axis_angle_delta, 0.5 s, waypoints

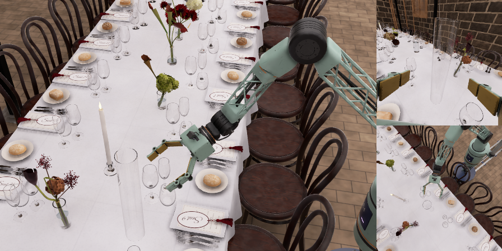R 1013 156 326, 70 55 -46, 61 -79 -2, 176. Base. Camera 687 1267 1574, 14 -75 -65, -98 -19 1

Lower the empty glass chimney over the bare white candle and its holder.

position: 2.0 1.4 -1.2; rotation: 0.01 -1.00 0.05 1.7
